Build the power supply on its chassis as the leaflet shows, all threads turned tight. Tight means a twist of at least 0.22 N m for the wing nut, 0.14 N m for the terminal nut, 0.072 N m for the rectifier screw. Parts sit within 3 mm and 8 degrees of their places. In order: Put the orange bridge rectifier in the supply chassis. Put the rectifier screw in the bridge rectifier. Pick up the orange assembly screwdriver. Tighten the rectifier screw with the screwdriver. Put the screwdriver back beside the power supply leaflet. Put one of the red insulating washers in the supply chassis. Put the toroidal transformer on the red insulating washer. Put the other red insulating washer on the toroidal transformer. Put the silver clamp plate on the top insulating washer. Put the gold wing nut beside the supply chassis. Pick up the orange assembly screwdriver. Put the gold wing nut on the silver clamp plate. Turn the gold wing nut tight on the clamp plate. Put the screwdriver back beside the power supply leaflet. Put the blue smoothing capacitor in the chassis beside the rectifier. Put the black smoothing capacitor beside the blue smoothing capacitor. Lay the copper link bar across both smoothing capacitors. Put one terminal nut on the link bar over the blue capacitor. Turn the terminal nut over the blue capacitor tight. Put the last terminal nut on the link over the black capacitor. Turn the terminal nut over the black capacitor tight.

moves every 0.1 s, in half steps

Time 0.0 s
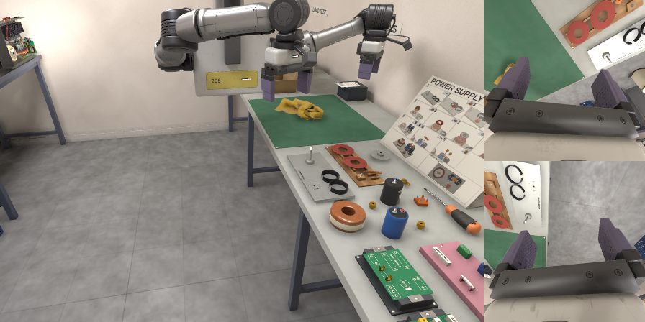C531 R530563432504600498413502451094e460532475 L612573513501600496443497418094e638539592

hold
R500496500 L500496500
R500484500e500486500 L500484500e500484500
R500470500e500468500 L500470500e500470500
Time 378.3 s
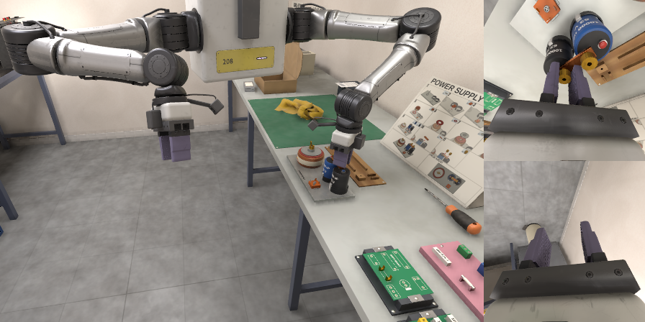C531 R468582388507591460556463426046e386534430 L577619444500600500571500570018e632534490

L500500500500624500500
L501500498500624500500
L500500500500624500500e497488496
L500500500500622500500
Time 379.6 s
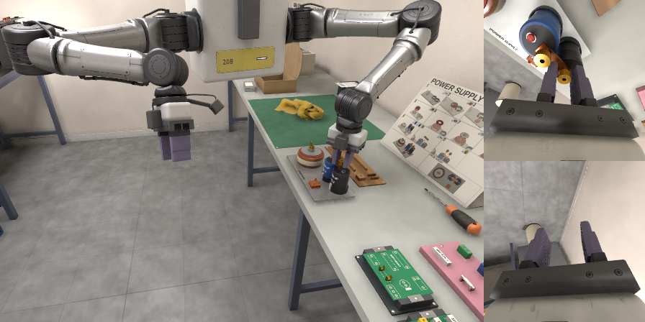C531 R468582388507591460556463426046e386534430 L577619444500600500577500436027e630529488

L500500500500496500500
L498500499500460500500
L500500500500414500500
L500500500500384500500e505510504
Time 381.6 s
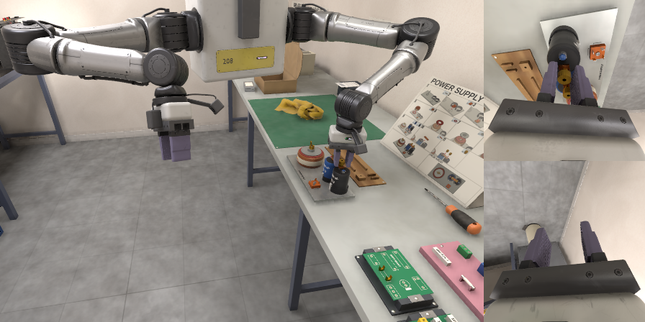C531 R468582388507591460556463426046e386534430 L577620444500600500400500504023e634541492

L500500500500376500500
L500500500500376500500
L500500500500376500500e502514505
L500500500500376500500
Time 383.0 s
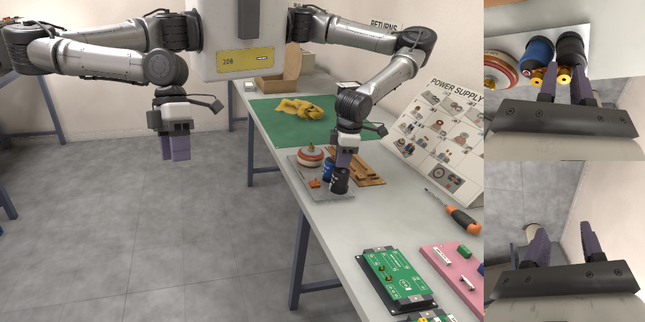C531 R468582388507591460556463426046e386534430 L577620444500600500487500401021e635547495

hold
hold
hold
L500500500500520500500e499492497
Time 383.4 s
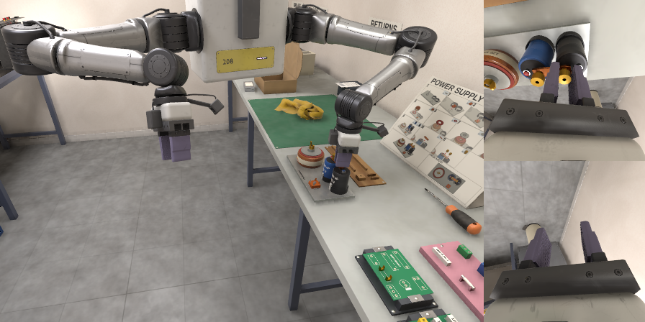C531 R468582388507591460556463426046e386534430 L577620444500600500486500401018e635547495

L500500500500564500500
L500500500500604500500e497480492
L500500500500620500500
L500500500500624500500
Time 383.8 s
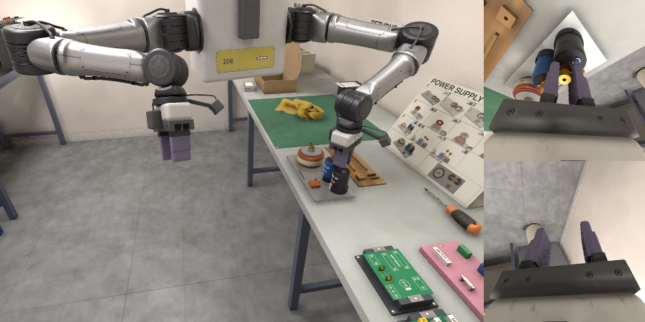C531 R468582388507591460556463426046e386534430 L577620444500600500425500434018e634544493

L500500500500624500500
L500500500500624500500e495480491
L500500500500624500500
L500500500500624500500
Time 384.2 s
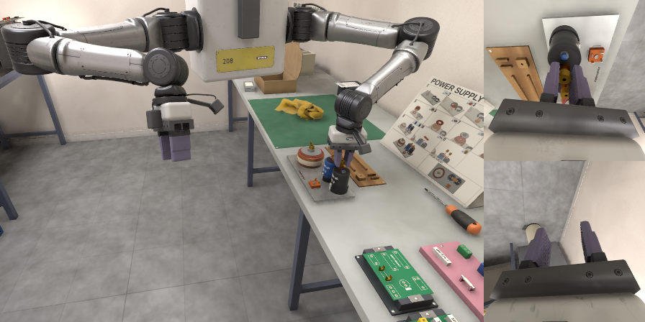C531 R468582388507591460556463426046e386534430 L577620444500600500401500516018e634540492

L500500500500624500500
L500500500500624500500e496486494
L500500500500624500500
L500500500500622500500e495482491
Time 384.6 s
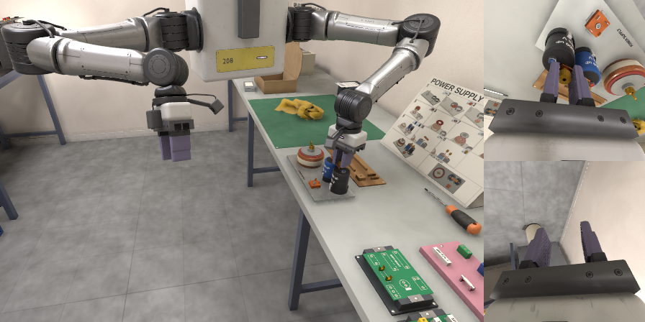C531 R468582388507591460556463426046e386534430 L577620444500600500450500586018e633538491

L500500500500622500500
L500500500500624500500
L500500500500624500500e494484493
L500500500500624500500
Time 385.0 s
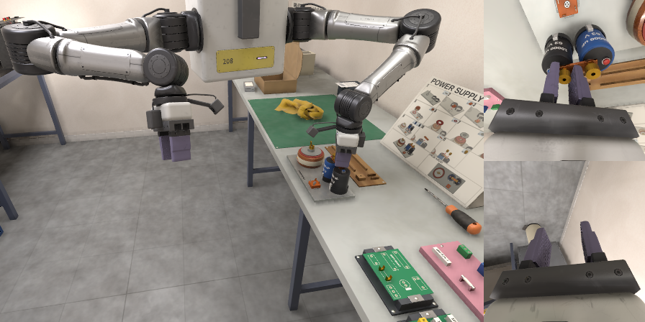C531 R468582388507591460556463426046e386534430 L577620444500600500534500594018e632535490

L500500500500624500500
L500500500500624500500
L500500500500624500500e493488492
L500500500500624500500
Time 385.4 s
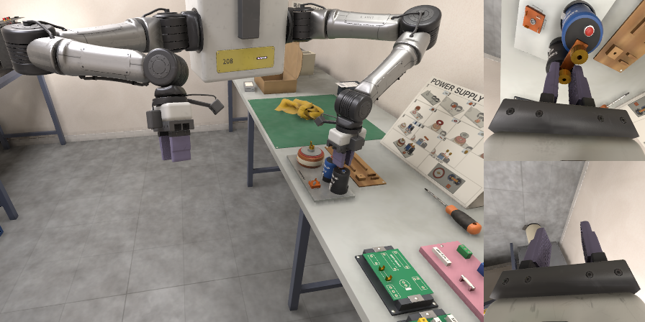C531 R468582388507591460556463426046e386534430 L577620444500600500594500534019e631533489

L500500500500624500500
L500500500500624500500e493488492
L500500500500626500500
L498500499500606500500
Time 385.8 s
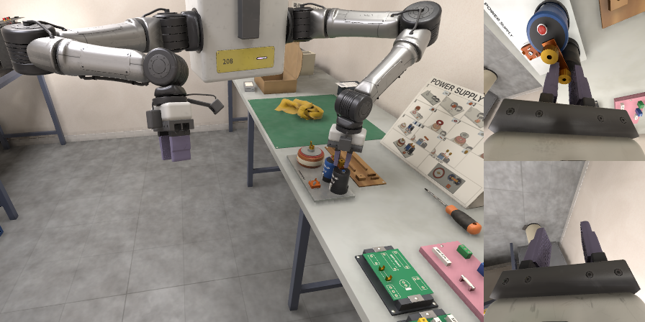C531 R468582388507591460556463426046e386534430 L577620444500600500587500450018e630530488

L500500500500562500500
hold
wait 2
L500500500500500500510
L500500500500500500504
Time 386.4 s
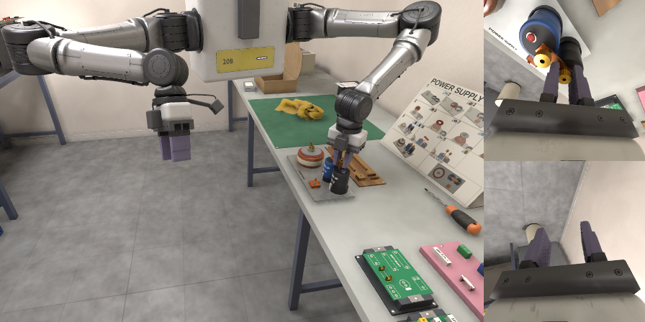C531 R468582388507591460556463426046e386534430 L577620444500600500577500437018e630530488

hold
hold
hold
hold
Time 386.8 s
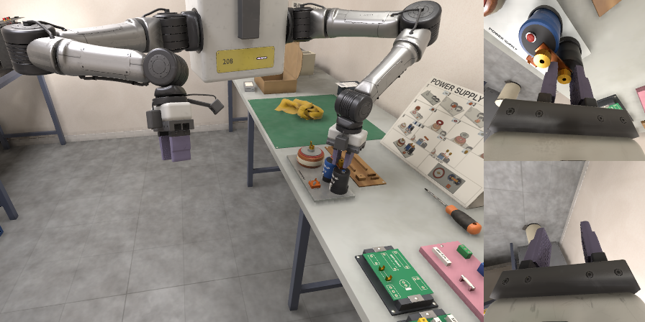C531 R468582388507591460556463426046e386534430 L577620444500600500577500437022e630530488

hold
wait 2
L500488500500458500500e501492503
L500476500500414500500e502488505
L500476500500392500500e506492510
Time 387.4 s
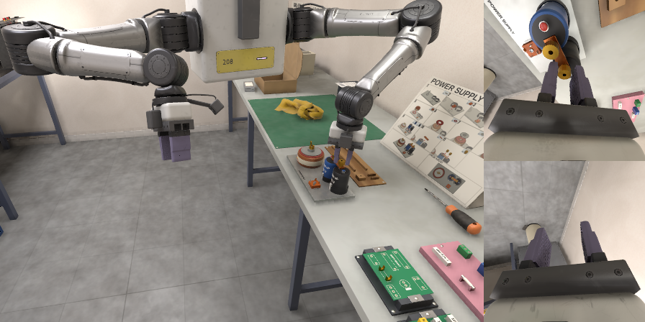C531 R468582388507591460556463426046e386535430 L577617444500600500595500470022e631528488

L500486500500390500500e506500507
L500494500500388500500e503506504
L500498500500396500478
L500500500500434500500
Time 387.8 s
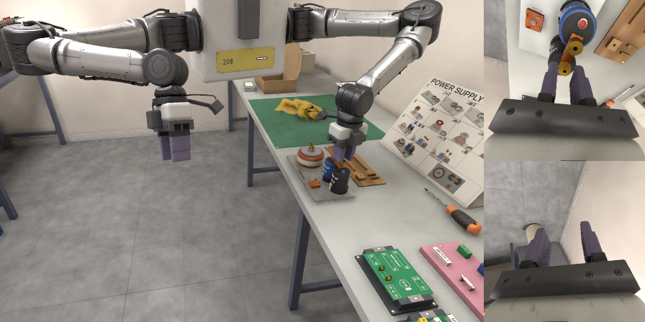C531 R468582388507591460556463426046e386534430 L577616444500600500591500542022e632529489

L500500500500474500500
hold
hold
hold
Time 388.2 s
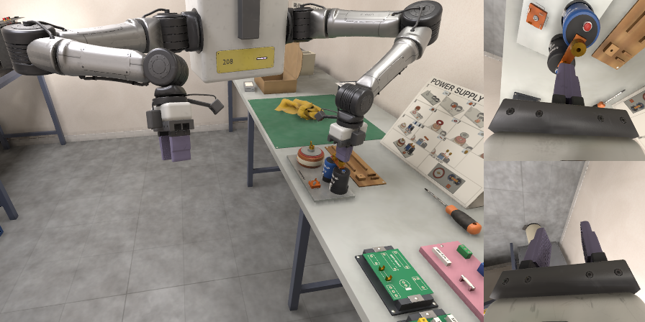C531 R468582388507591460556463426046e386534430 L577616444500600500588500547000e632530490

L500502500
L500508500
L500516500
L500520500
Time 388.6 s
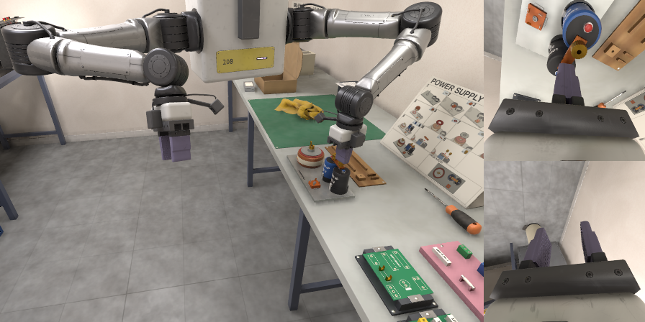C531 R468582388507591460556463426046e386534430 L577617444500600500588500547000e632530489

L500518500500506500500
L500520500500538500500e496504494
L500520500500574500500e496500494
L499520502500596500500e494502493
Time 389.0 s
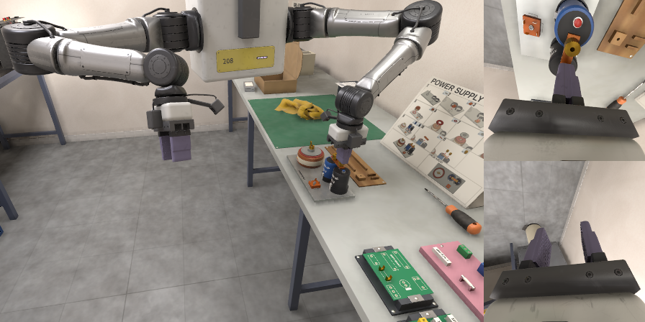C531 R468582388508591460556463426046e386534430 L577617444500600500599500515000e631529489

L501520503500600500500e494502493
L501520503500600500500e494504493
L499520502500594500500e496500494
L499520502500564500500
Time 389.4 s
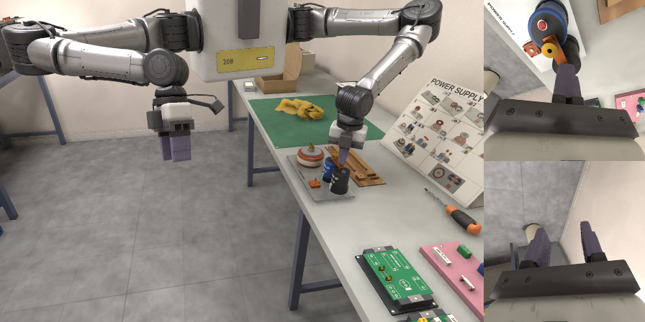C531 R468582388508591460556463426046e386534430 L577617443500600500588500452000e630528488

hold
hold
hold
L500504504
L500488504500500500500
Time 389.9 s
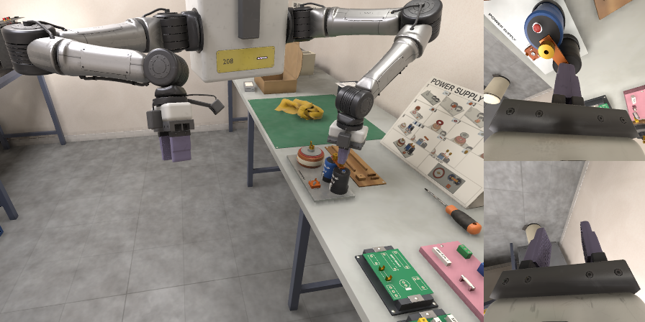C531 R468582388507591460556463426046e386534430 L577617443500600500585500447000e630527488

L499480506500484500500
L499478506499462502500
L495488520500428500500
L495496535500402500500e512496517
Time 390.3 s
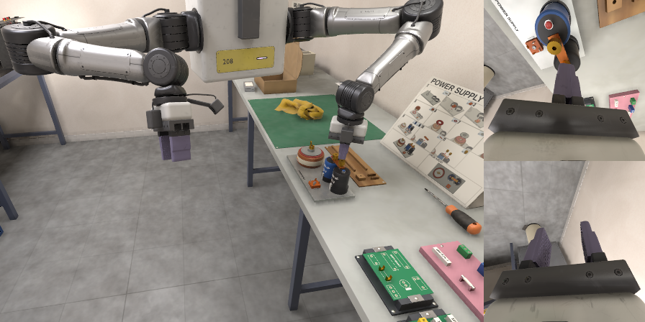C531 R468582388508591460556463426046e386534430 L577613445500600500596500472000e632526490

L493502543500392500500
L493506539500398500500
L494514526500426500500
L498516510500454500500
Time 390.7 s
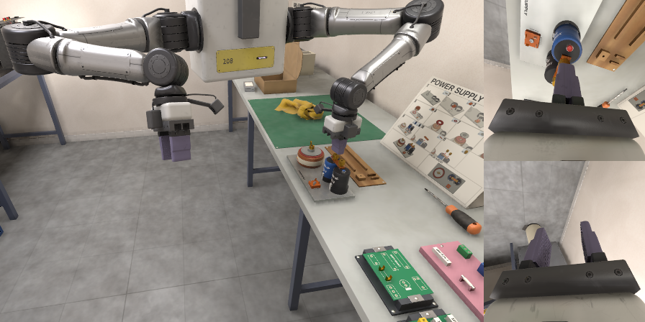C531 R468582388508591460556463426046e386534430 L575615453500600500592500538000e634528493

L500518500500478500500
L501518498
L500518500
L500520500500508500500
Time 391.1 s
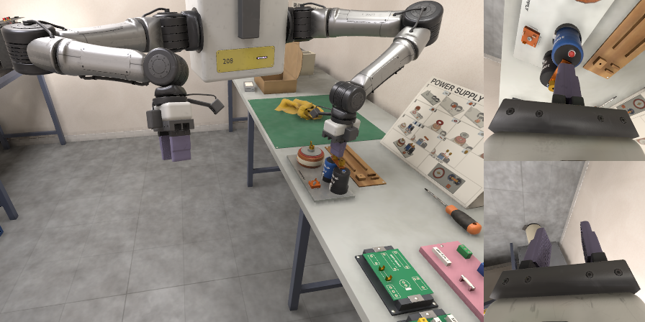C531 R468582388508591460556463426046e386534430 L575617453500600499588500547000e634530493

L500520500500540500500
L500520500500576500500e502520501
L500520500500596500500
L500520500500600500500
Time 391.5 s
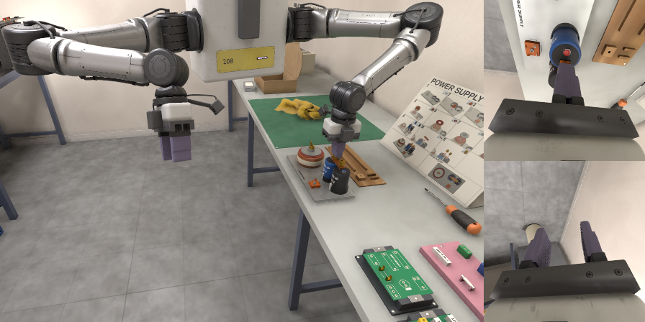C531 R468582388508591460556463426046e386534430 L575617453500600500600500506000e634531493

L500520500500600500500
L500520500499594502500
L499520502500564500500
L497520501500528500500
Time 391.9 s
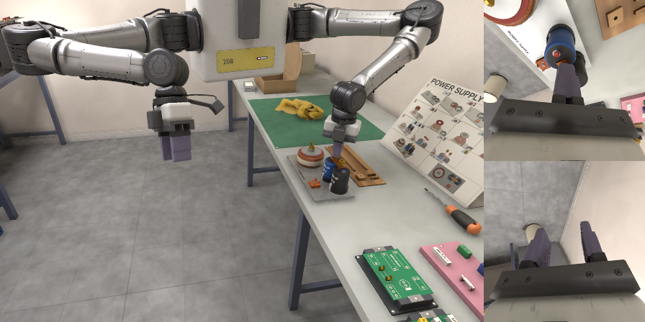C531 R468582388508591460556463426046e386534430 L575617453500600500586500450000e634529492

hold
hold
L499500502e498494499
L500476504500502500540e503480508
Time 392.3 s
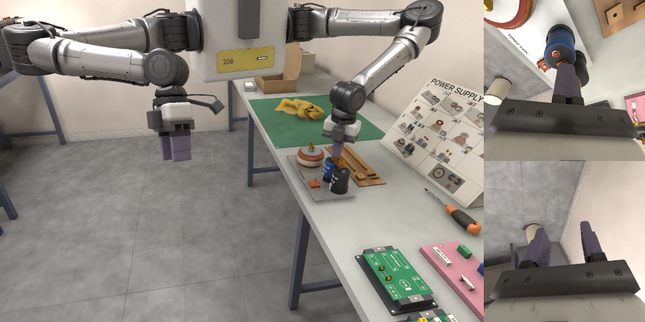C531 R468582388507591460556463426046e386534430 L575617453500600500585500448000e634529492

L503438512500502500540e512458526
L512410526500502500540e522442548
L521406550500502500540e529442569
L526418572500500500540e537456590
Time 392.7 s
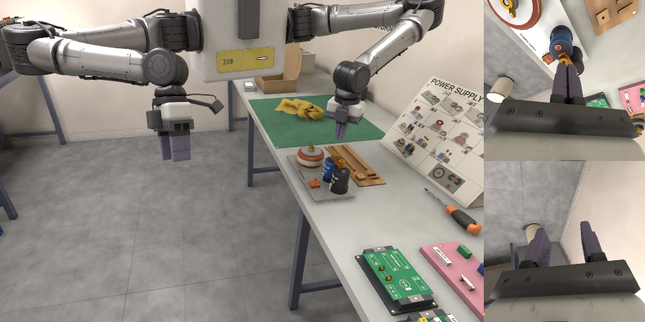C531 R468582388508591460556463426046e386534430 L578602458500600500585500447006e637519501

L530434587502500501540
L533450590502500501535e545508616
L529464580e534520602
L523478564
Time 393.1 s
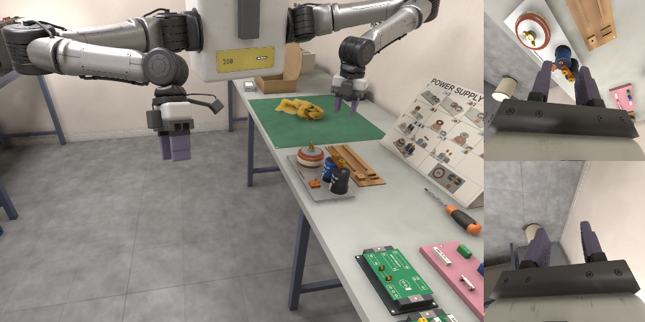C531 R468582388508591460556463426046e386534430 L584590476499600500585500447042e646518523

L515492543
L512502526
L506506511
L503504504
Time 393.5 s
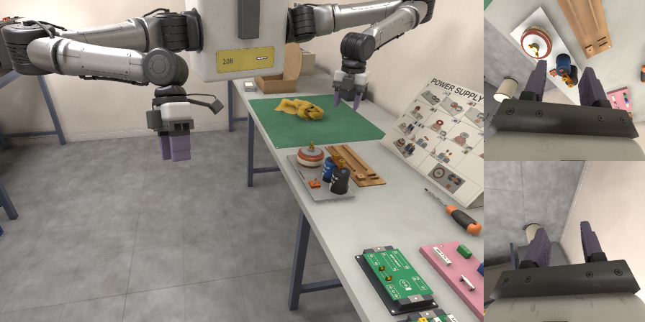C531 R468582388508591460556463426046e386534430 L586589482499600500585500447050e648520531

hold
hold
hold
hold
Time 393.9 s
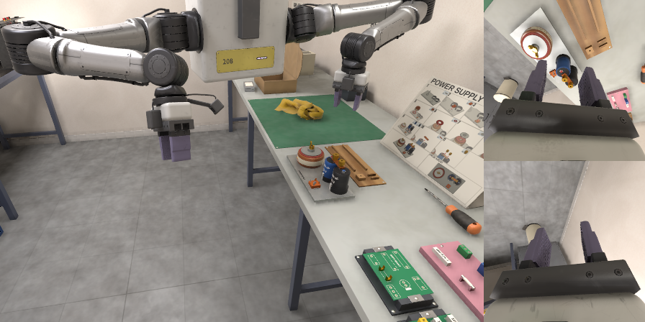C531 R468582388507591460556463426046e386534430 L586590482500600500585501447050e648520531

hold
hold
hold
hold
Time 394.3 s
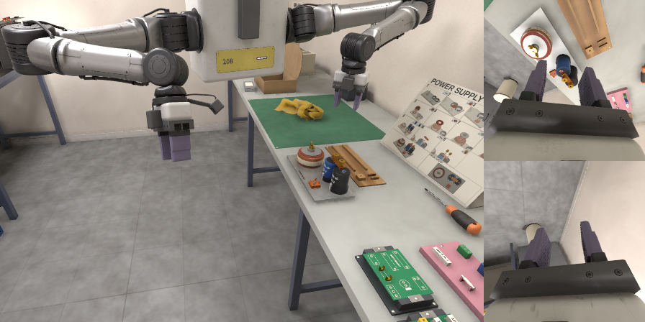C531 R468582388507591460556463426046e386534430 L586590482500600500585501447050e648520531

done
